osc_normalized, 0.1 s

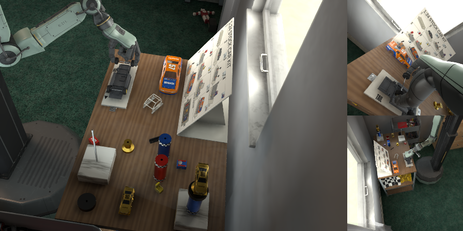R 451 194 871, 1 -18 -98, 100 5 0, 47, tips 20 12 149, 19 103 150, 8 54 76, -14 52 67. Camera 760 -844 1850, -5 63 -77, 98 18 9

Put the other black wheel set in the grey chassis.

[-0.009, 0.009, -0.052, -0.001, 0.003, 0.005, 0.43, 0.000, 0.000, 0.000, 0.000, 0.000, 0.000, 0.000, 0.000, 0.000, 0.000, 0.000, 0.000]
